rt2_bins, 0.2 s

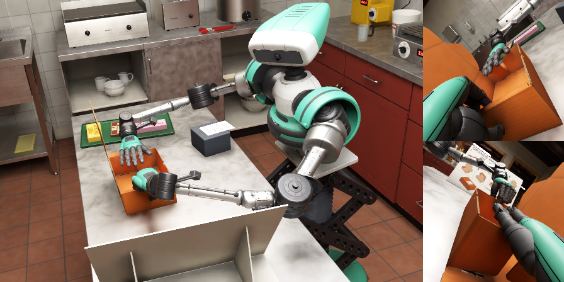R 595 -109 18, -5 55 -83, 13 83 54, 30, tips 56 104 74, 27 143 97, 4 154 102, -18 145 97, -39 122 86. L 607 104 58, 11 -44 -89, -17 88 -45, 5, tips 14 -31 124, 17 -55 123, 7 -47 64, -10 -43 56, -22 -42 51. Base. Camera 749 1283 842, -25 -85 -47, -95 32 -6

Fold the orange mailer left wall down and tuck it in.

0 128 128 128 128 128 128 176 128 128 128 128 128 128 128 128 128 128 128 128 128 129 127 128 128 123 133 129 128 255 128 128 128 128 128 128 128 128 128 128 128 128 128 128 128 128 128 128
